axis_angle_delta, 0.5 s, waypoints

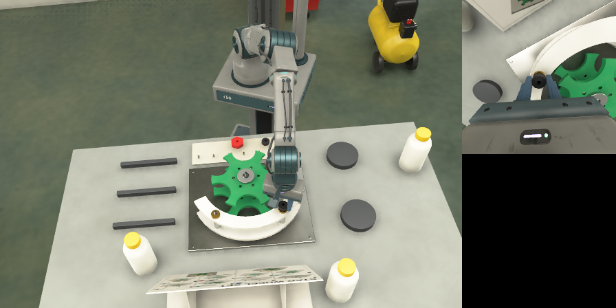R 643 294 128, 0 0 -100, 3 -100 0, 28. Base. Camera 1307 450 1259, -56 -26 -79, -34 94 -7

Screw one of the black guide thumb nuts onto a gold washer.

position: 0.1 0.0 -0.1; rotation: 0.00 0.00 -1.00 60.7; gripper: 0.0
base: 0.0 0.0 0.0
